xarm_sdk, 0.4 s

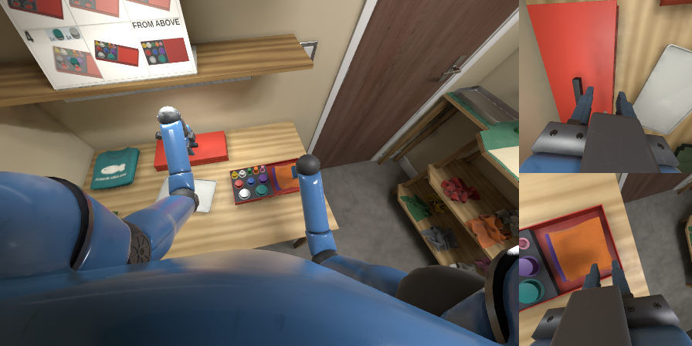R 514 -128 106, 38 -9 -92, 20 -96 18, 24. L 574 407 130, 13 1 -99, -98 -15 -13, 43. Base. Camera 97 9 796, 50 7 -86, 14 -99 0
right.set_servo_cartesian([514.5, -127.6, 106.3, 169.0, -20.5, 15.4])
right.set_gripper_position(220)
left.set_servo_cartesian([573.8, 407.2, 130.0, -172.4, -0.4, -81.6])
left.set_gripper_position(391)
base.move(0.0, 0.0, 0.0)

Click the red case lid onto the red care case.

right.set_servo_cartesian([494.9, -182.3, 98.1, 172.8, -32.1, 23.8])
left.set_servo_cartesian([597.1, 429.1, 113.1, -175.5, -0.3, -77.6])
left.set_gripper_position(392)
base.move(-0.1, -0.2, 0.0)
